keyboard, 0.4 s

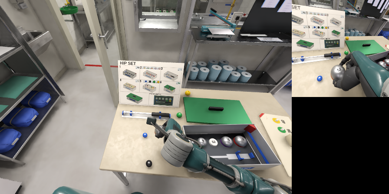R 69 527 268, -36 90 26, 60 1 80, 29, tips 15 16 124, 15 76 125, 6 44 63, -10 42 56, -22 42 51. Base. Camera 692, 0 74 67, 100 0 0

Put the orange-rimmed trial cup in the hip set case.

> d96 r9 w1 e7 x15
